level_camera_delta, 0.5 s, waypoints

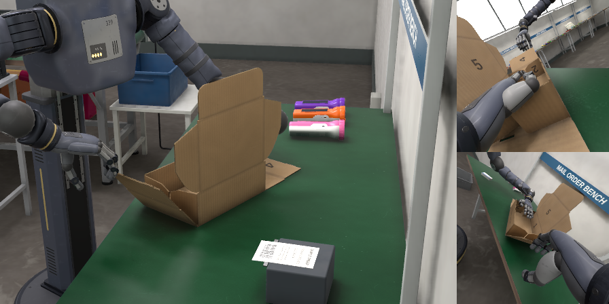R -294 578 1301, 21 97 13, 84 -24 49, 50, tips 15 14 124, 21 79 125, 4 79 125, -12 80 122, -27 82 109. L -25 703 1565, -42 87 -26, 50 46 73, 47, tips 49 -86 64, 27 -143 97, 4 -153 102, -17 -145 97, -39 -125 83. Base. Camera 1478, 0 37 93, 100 1 0

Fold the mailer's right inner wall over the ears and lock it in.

R504572469502464487500t500500500i500500500m500499500r500501500l500500500 L499511501499500502501t500501501i500500500m500500500r500500500l500499499 B500500500
